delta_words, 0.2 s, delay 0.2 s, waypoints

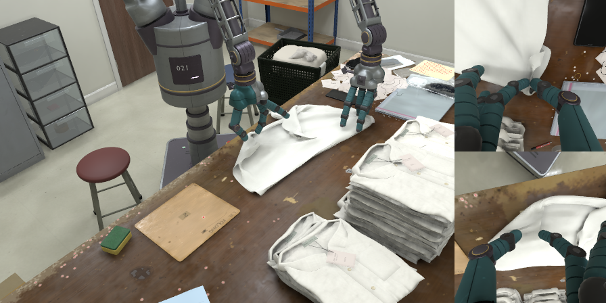R 0 993 1456, 3 100 -1, 81 -2 59, 42, tips 0 -36 232, 37 165 206, 0 34 235, -37 164 206. L 505 1042 1610, -3 100 -3, 63 4 77, 0, tips 0 15 232, 37 -124 232, 0 -13 236, -37 -125 232. Camera 1851, -6 60 80, 99 10 0

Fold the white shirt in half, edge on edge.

R right 1 down 1 cw 1 open 1t500500500i500500500m500500501r500500500 L right 2 down 1 away 2 tipaway 0t500476489i500500500m500537480r500500500
